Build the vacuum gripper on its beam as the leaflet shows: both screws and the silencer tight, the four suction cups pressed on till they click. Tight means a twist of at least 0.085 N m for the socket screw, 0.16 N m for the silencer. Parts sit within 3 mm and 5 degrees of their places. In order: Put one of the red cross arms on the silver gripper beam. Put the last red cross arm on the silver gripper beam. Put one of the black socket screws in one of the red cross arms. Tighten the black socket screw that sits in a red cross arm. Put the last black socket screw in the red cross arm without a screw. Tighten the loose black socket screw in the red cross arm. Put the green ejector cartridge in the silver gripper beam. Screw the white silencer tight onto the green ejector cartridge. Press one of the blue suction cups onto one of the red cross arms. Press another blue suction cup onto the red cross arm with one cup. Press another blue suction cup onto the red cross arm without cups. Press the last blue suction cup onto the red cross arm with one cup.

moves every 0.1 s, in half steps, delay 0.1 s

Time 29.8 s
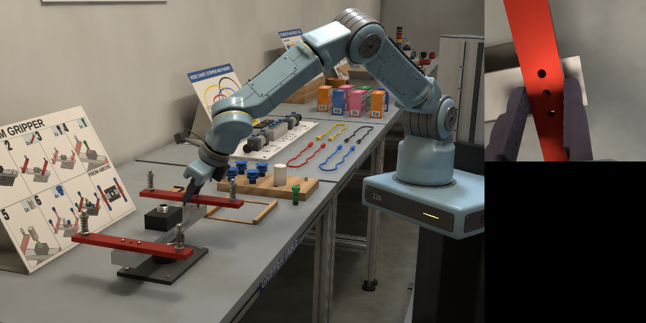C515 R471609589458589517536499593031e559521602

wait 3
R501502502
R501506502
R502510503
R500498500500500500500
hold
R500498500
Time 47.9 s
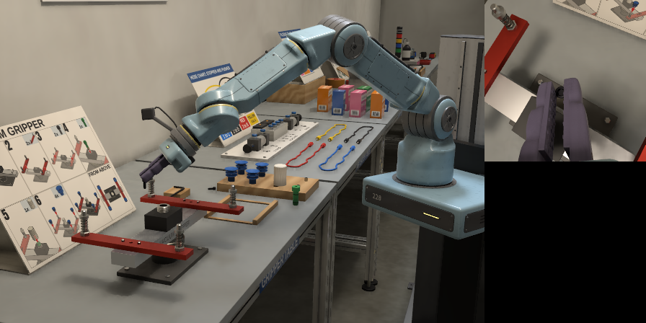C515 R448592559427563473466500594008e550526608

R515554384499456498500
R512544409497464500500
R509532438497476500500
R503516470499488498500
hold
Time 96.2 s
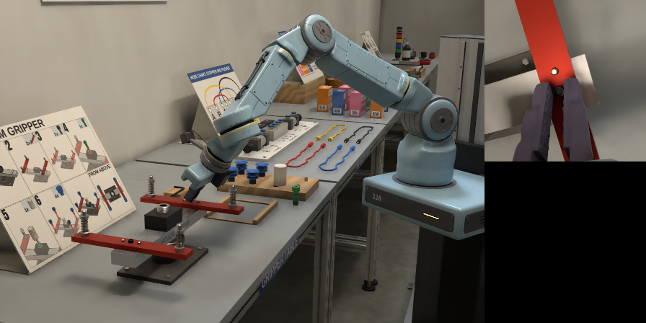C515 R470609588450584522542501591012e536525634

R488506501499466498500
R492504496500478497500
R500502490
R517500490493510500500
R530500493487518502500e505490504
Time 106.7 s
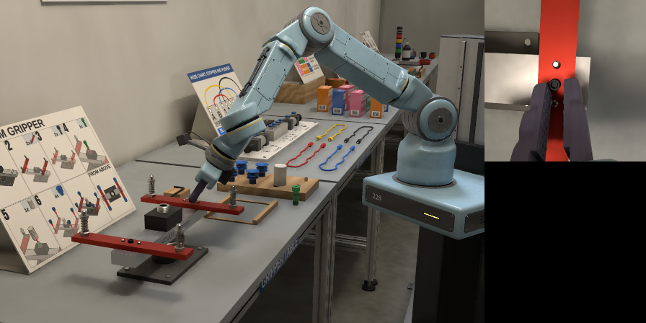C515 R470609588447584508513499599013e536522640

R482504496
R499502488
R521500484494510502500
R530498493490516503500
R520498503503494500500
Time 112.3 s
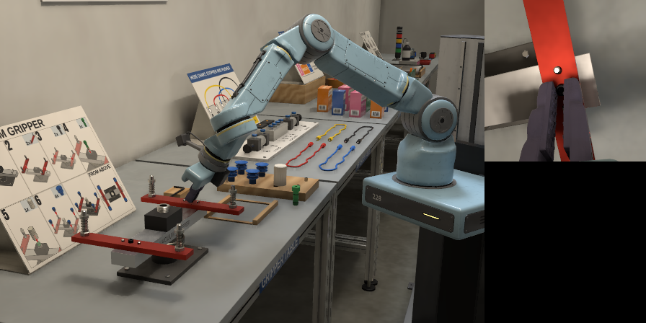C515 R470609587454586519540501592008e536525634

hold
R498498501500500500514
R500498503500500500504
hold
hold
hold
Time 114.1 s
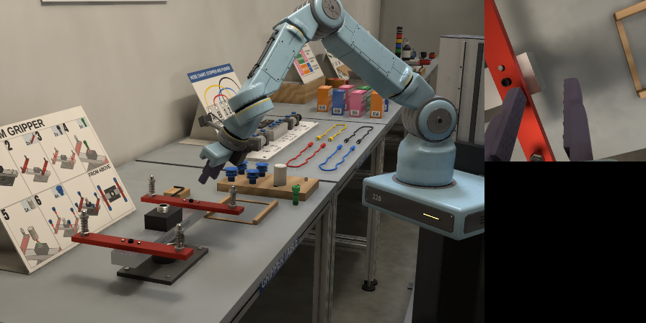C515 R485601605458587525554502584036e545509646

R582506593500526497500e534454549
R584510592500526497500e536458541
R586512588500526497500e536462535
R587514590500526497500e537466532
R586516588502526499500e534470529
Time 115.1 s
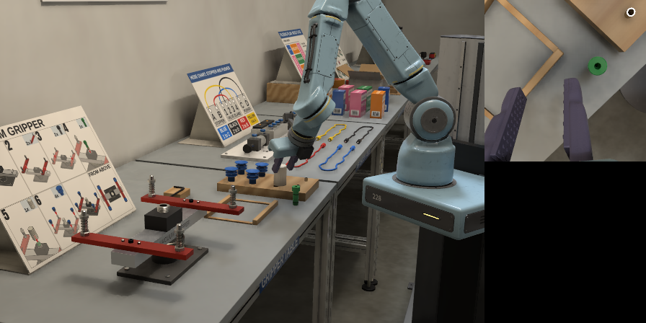C515 R529609650475587542586500551036e560493662

R550520537503514500500e494504505
R526510518
R506504505
hold
hold
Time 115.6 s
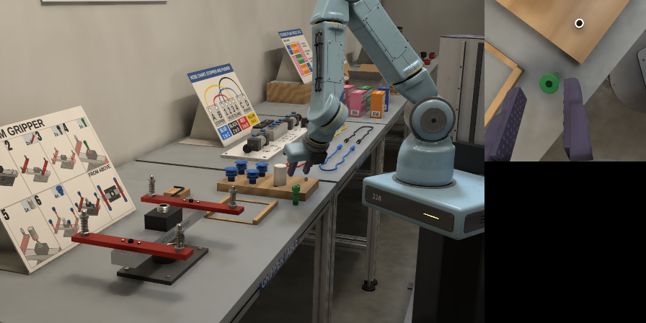C515 R538613657478586546590500544036e559494663

R493520500498500501500
R487538500496500501500
R489538498
R493526498
R496520498
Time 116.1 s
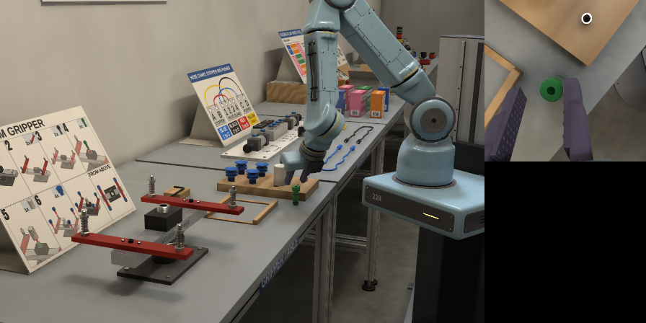C515 R536620657478587544590501544036e552500663

R497518500500500500464
R496512498
R496504498
hold
hold
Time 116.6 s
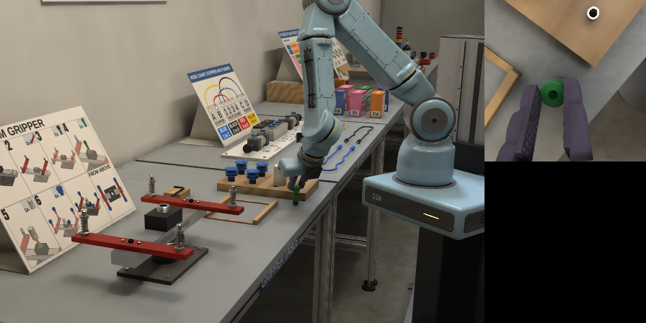C515 R535623656478587544590501544021e549502662

hold
hold
hold
R499478498
R499456498
R496448495500498500500
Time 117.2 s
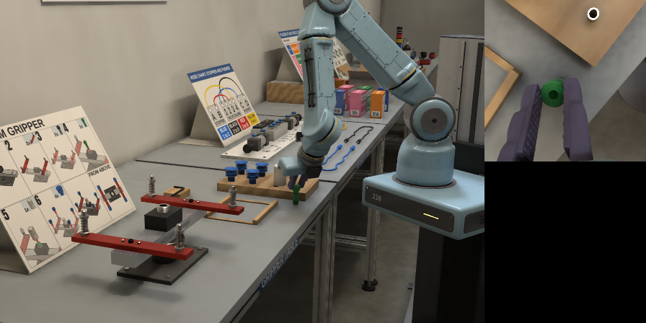C515 R535621656478587544590501544020e551501662

R486452488500496500500
R463454468500488500500
R439452445500478500500e521486494
R419454428501472502500e507496490
R411456417501468502500e497504482
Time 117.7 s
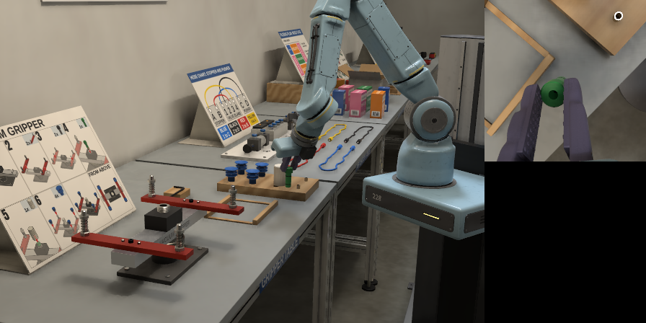C515 R525606647472587541583501555020e562492661

R411460407500464500500e486510478
R414464405500464500500e478516477
R415470399501466502500e470524470
R417474395500466503500e466530465
R418474394498464501500e464534465
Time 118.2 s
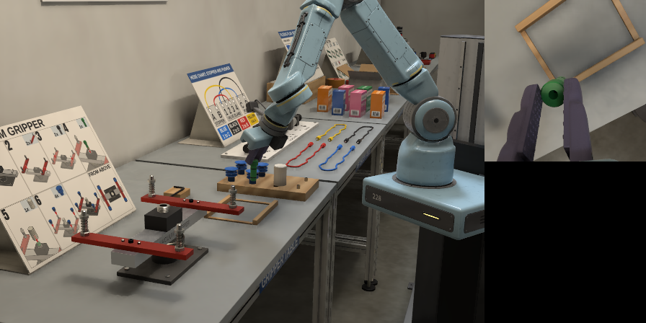C515 R504597624461587532564500577020e557496655

R421476394500464500500e464538465
R419478391501464502500e462546459
R421480391500466503500e461550454
R425482386498466501500e462556449
R431488384498466501500e462562443
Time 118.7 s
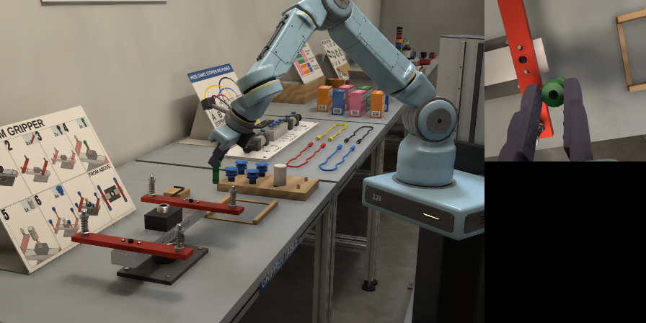C515 R482590594453586517536501593020e547507644

R436494381500464503500e465570436
R442498389501466502500
R455500409501474502500
R468502434498482501500
R482502466498490501500
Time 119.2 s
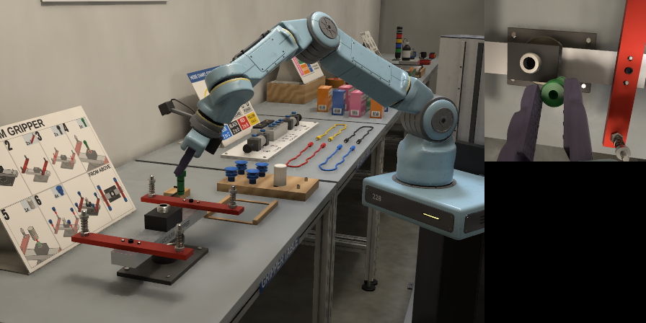C515 R465588565450587503507501600020e538526627

hold
R500500500
hold
R496502498
R480504490502500499500
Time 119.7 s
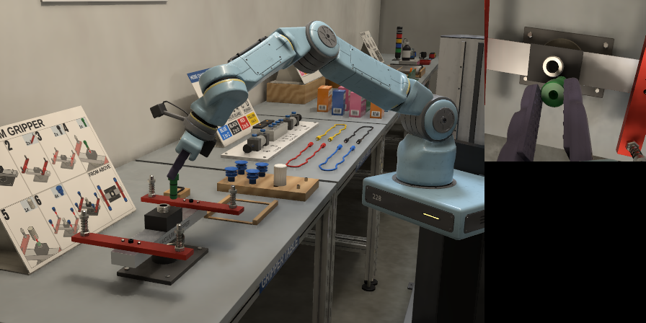C515 R463588561449586500503502600020e538529624

R468508484503500498500
R476512488
R491508494
hold
R500502500
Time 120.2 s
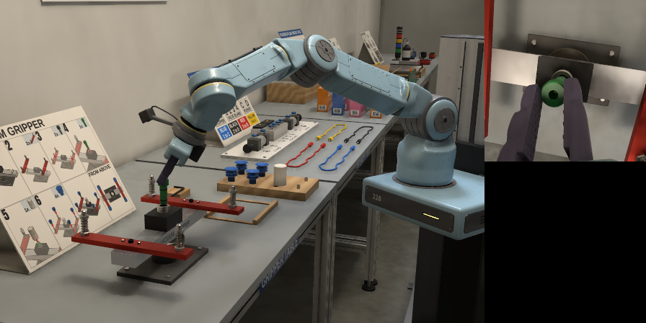C515 R458590558450587501503500600020e537537619

hold
hold
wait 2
R498504501499500498500
R498508501
R498510501
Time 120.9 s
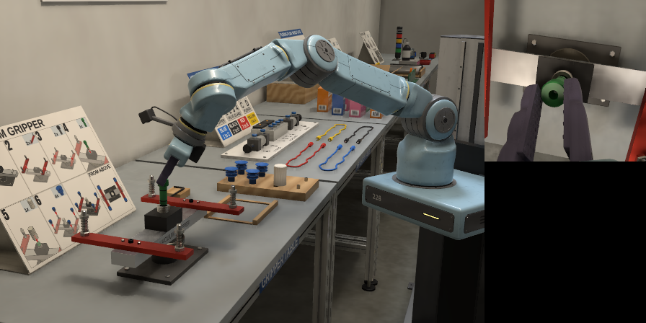C515 R458590558451587501503501600020e536537619

R500510500
R500510500
R500512500
R500512500
R500512500
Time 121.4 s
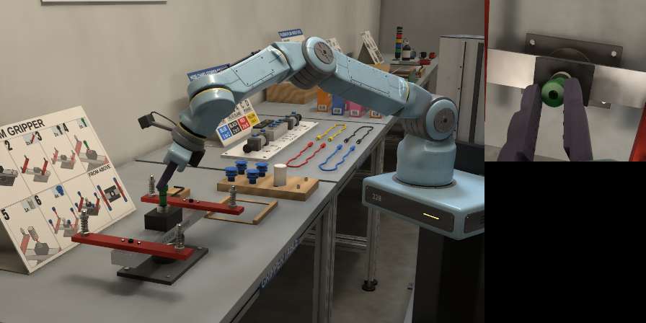C515 R458594558451587501503501600020e536538619

R500510500
R500510500
R500510500
R500512500
R500510500
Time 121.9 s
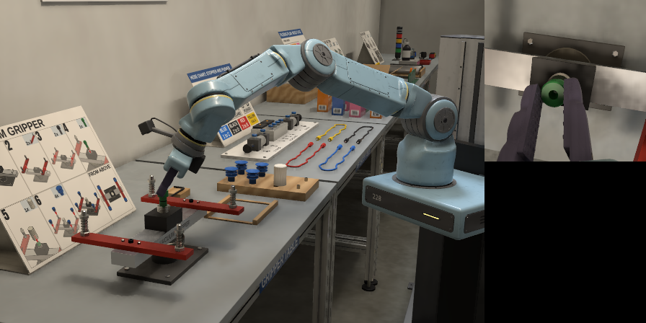C515 R458597558451587501503501600020e535539619

R500510500
R500510500
R500510500
R500510500
R500512500
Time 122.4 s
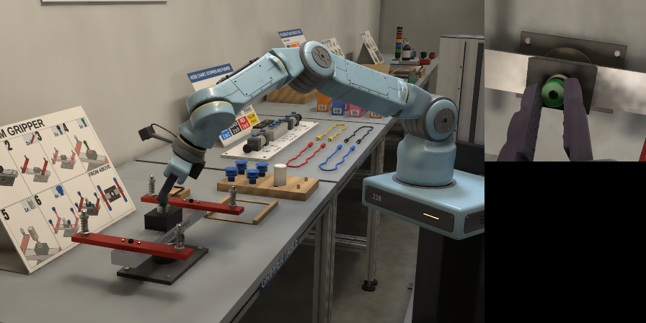C515 R458599558451587501503501600020e535540619

R500510500
R500506500
hold
hold
R500502500502500499515
R500502500502500499510
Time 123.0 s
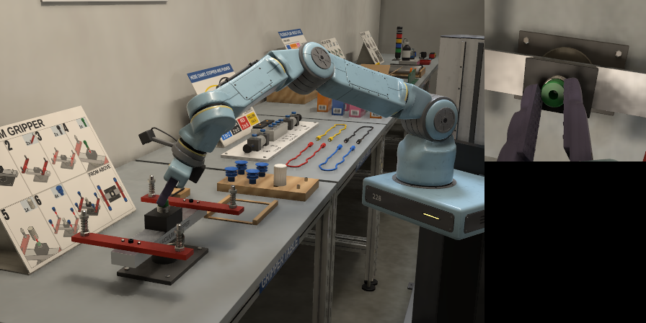C515 R458601558451587500503501600020e535541619

hold
R500500500
hold
R500500503
hold
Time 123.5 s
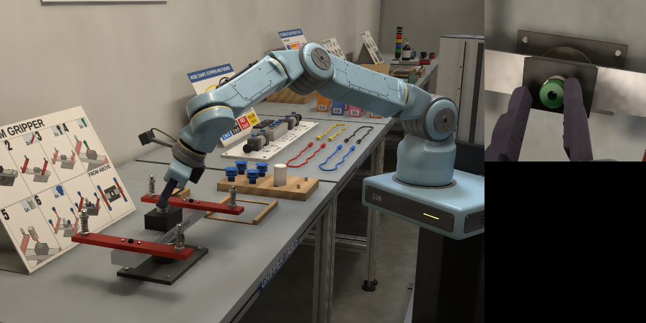C515 R458601558451587501503500600030e535541619

hold
hold
R507474502
R514450509500500500520e507464520
R520450540500506500500e504446545
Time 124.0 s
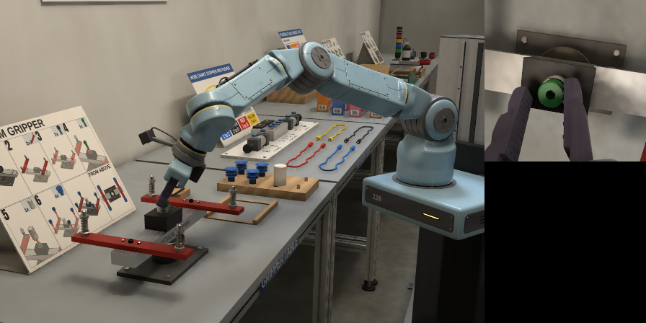C515 R458599559451587501503500600030e535539619

R522472576499514498500e503434565
R525484606498518497500e508424581
R529490623499520496500e513426590
R534494629499522496500e519432588
R539498628500524497500e525438584
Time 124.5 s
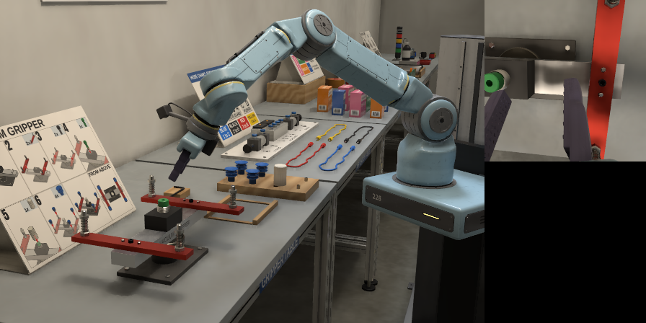C515 R465591581453588506515501599050e537521638

R546500625500524497500
R551504622500522497500
R557508622500522497500
R560510620500524497500
R563510618502524499500e546456555
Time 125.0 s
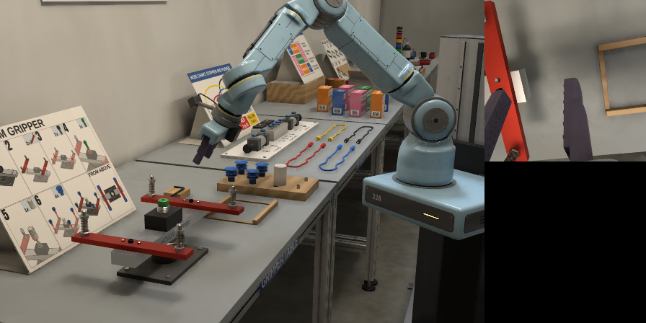C515 R480592618457589517537500593050e550502661

R565510621502522499500e548460554
R563510618502522499500e549462546
R564512619503524500500e550464540
R565512614501522502500
R569516613501522502500
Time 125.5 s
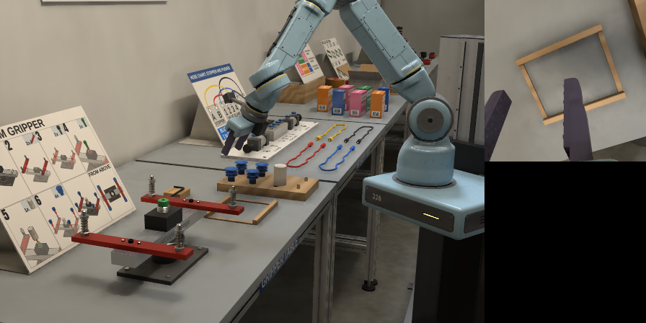C515 R496595647461588526555499584050e561493672

R576520608501522502500
R577524600503522500500e536482525
R583526598504522502500e529488526
R581528589502520503500e524492525
R567524570502516503500
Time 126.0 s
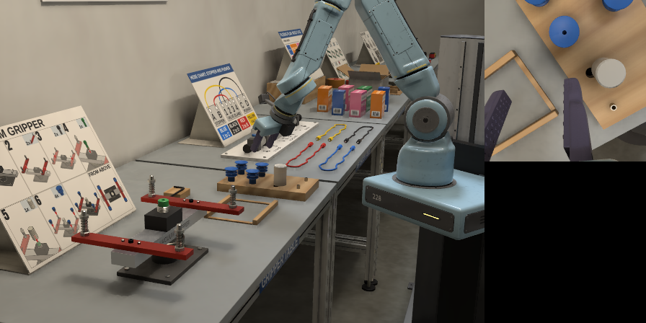C515 R519601679466587536572499569050e573487680

R547518550501512502500
R524510525501508502500
R508504507
hold
hold
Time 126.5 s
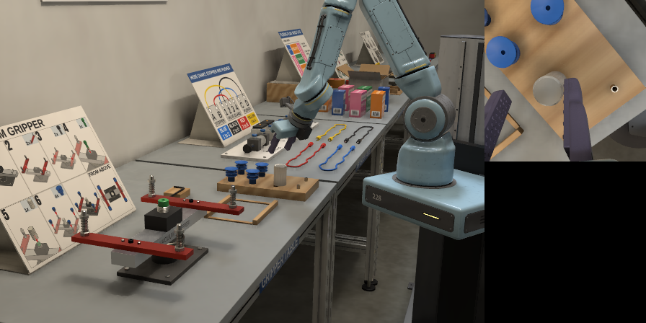C515 R527605688468586539577500563050e574487683

R495522496499500498500
R492544493497500500500
R492548496
R498540497
R499538498
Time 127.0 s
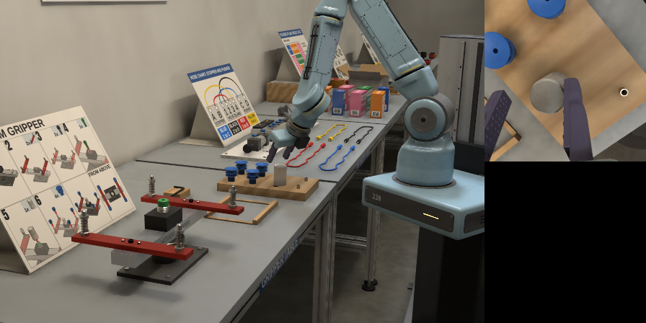C515 R526613687468587538577501563050e564494687

R499536498
R499534498
R499532498500500500460
R499518498500500500460
R498506497500500500460
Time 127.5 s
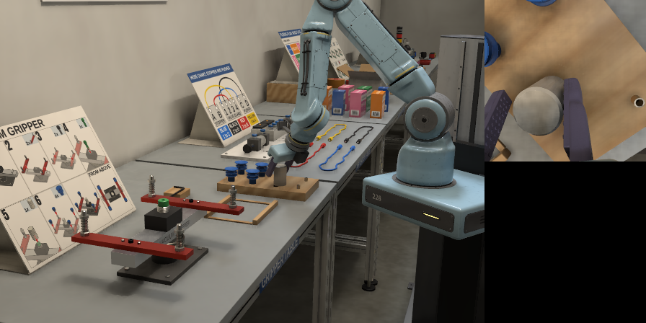C515 R526622687468587539578501563048e556501690

R498500497500500500463
hold
hold
R500478500
R500458500e543462490
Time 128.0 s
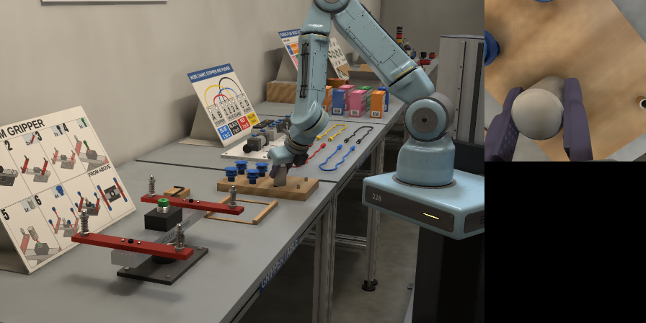C515 R526623686468587538578501563034e555501689

R498452497
R488456491500498500500
R472458469500492500500
R453460448500486500500
R436460428500482500500
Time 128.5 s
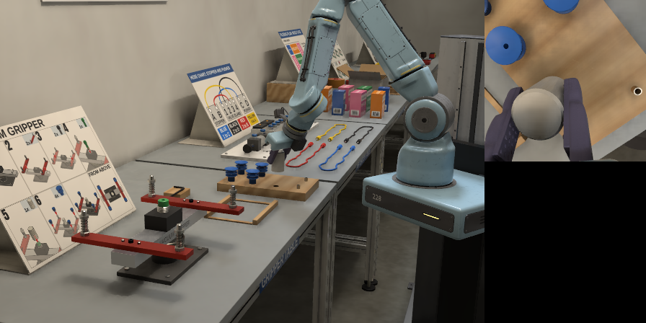C515 R521610682466587537575501567034e566491681

R427462415500480500500e493498468
R424464405498478501500
R426468401498478501500
R433472393500478500500
R439478391500478500500
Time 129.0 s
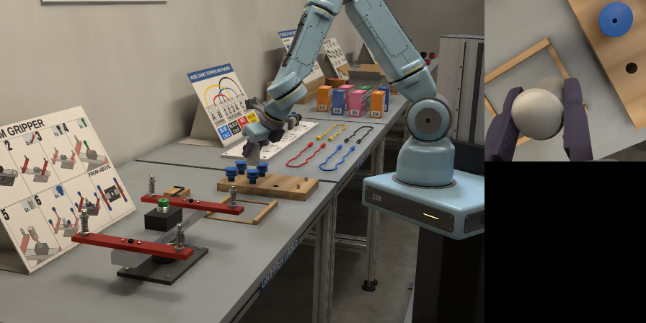C515 R502600657460587529560501580034e562493671

R440480390500476500500e463524468
R441480387498476501500e460528467
R441482387500478503500e460532463
R442482386500478503500
R445484389500478500500
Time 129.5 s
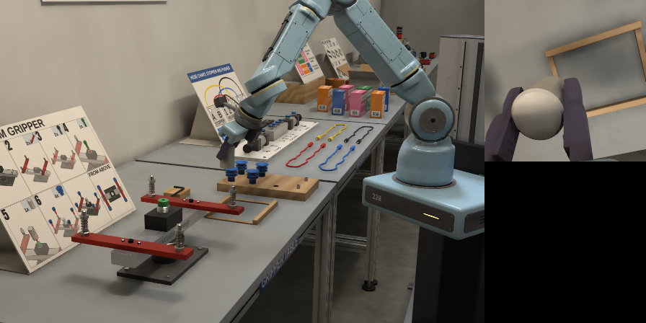C515 R487595629455587521543501590034e553499664

R446484388500478500500
R450486383498476501500
R454488382498478501500
R460492380500478503500e466554438
R465498376501478502500
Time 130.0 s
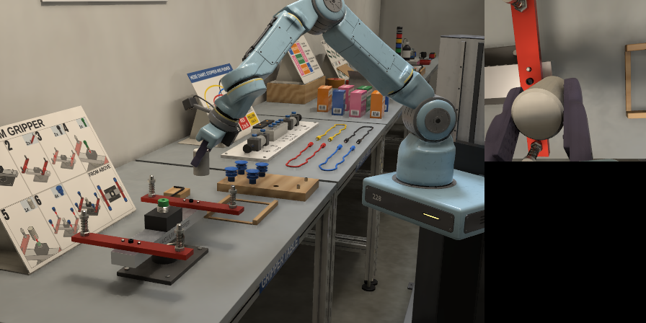C515 R473591597451587510524502597034e543510648

R470500380501478502500
R475500386498478501500
R482500409498482501500
R485500436498488501500
R492500469
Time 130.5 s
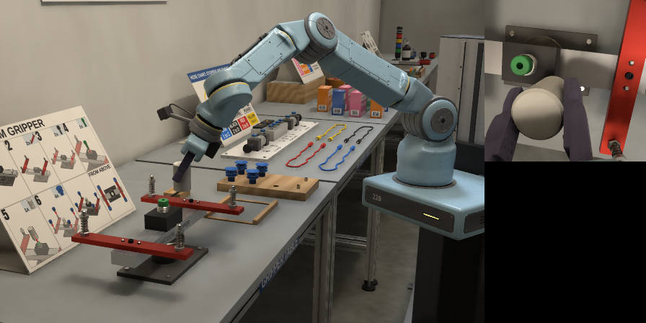C515 R465590564450587500503502600034e537527627

hold
R500498500
hold
R497500500
R481502494503500500500
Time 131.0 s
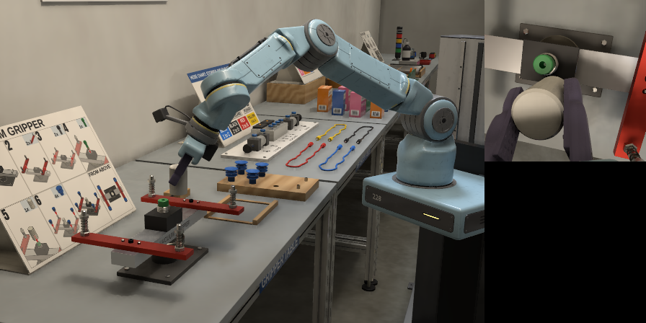C515 R464590562450586499502502600034e537528626

R464504489
R464508489502500499500
R475506494
R488506497
R496506498
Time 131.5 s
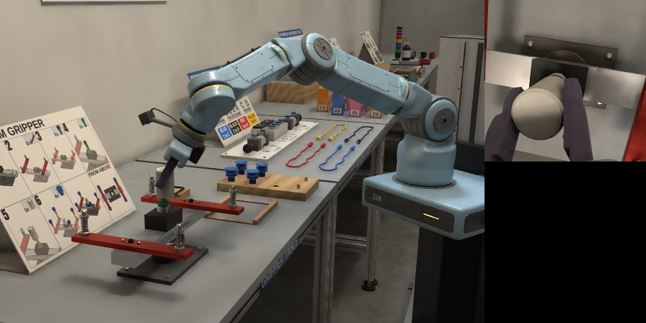C515 R457592560450587500502501600034e536536621

R500504500
hold
hold
hold
hold
R497500500
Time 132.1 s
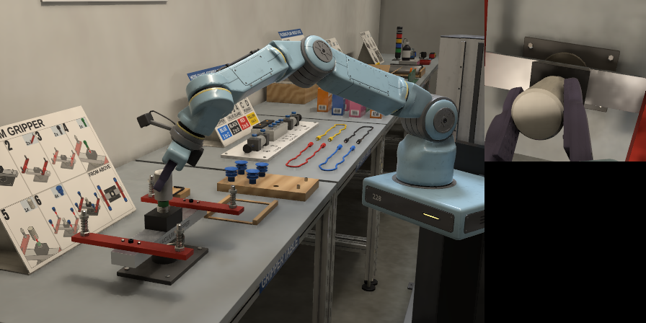C515 R457593560450587500502501600034e535537621

R497502500
R500506500502500499500
R500510500
R500512500
R500512500
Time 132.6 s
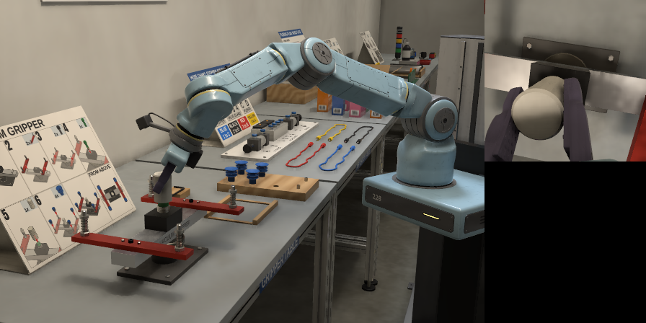C515 R456594560451587501502500600034e535538620

R500512500
R500512500
R500512500
R500510500
R500500500
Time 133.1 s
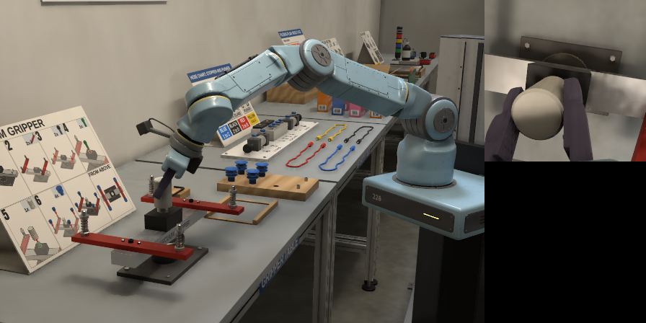C515 R456597560450587500502501600034e535539620

hold
hold
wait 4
R500504500
R500508500497500500500
R500512500
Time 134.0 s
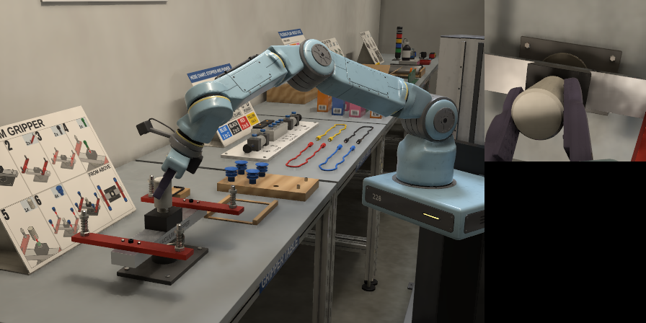C515 R456597560450587500502501600034e535539620

R500500500502500499500
hold
hold
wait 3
R500500500
hold
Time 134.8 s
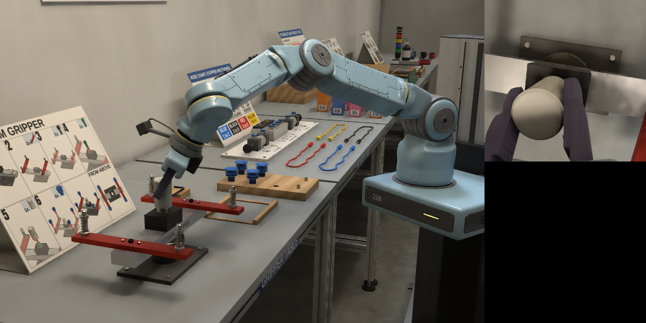C515 R456597560451587500502501600034e535539620

R500502500
R500504500
hold
R500502500
R500502500
R500504500
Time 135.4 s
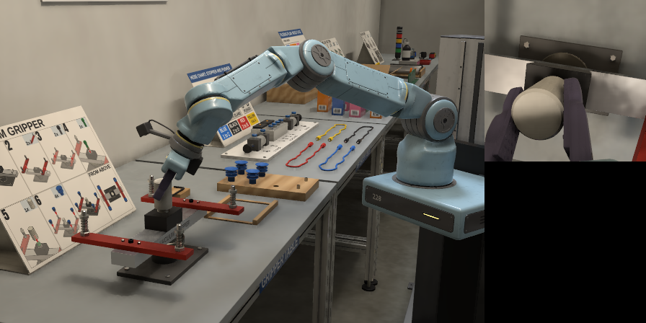C515 R456597560451587500502501600034e535539620

hold
R500502500
R499502498
hold
R499504498
hold
hold
R500504500
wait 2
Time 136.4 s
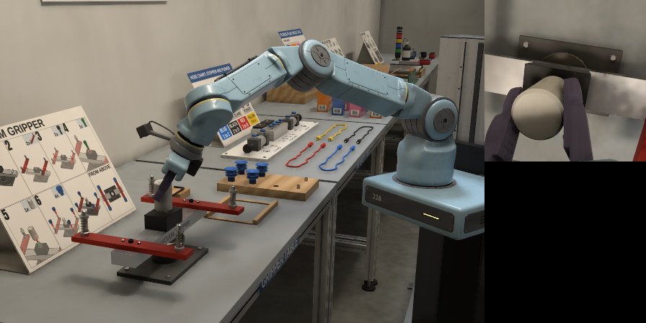C515 R456598560451587500502501600034e534539620

hold
R500504500500498500500
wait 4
R503502500
hold
R500504497
hold
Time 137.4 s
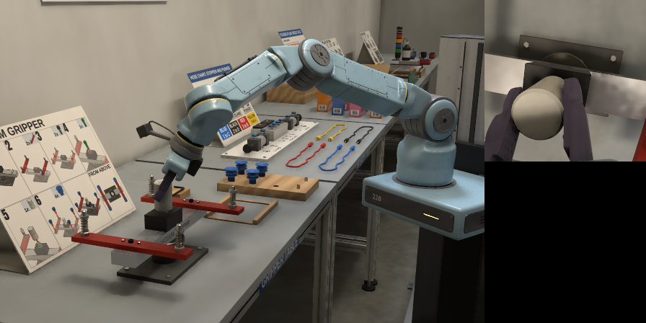C515 R456598560451587499501501600034e534539621

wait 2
R499502498
R496502498
R497504500
R498504501
R500504503
R502504503
hold
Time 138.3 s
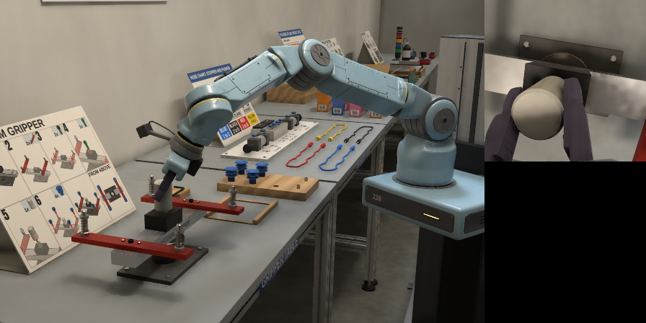C515 R456598560451587499501501600034e534539621

hold
R501504502
R500502500
hold
R501504502
R506500501
R507498500
R507496500
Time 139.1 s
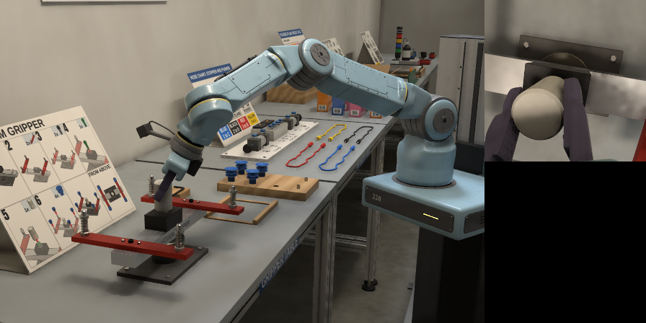C515 R456598560451587499501501600034e535539621

R506498498
R506498498502502499500
R506500498502504499500
R506502498
R504504499500502500500
hold
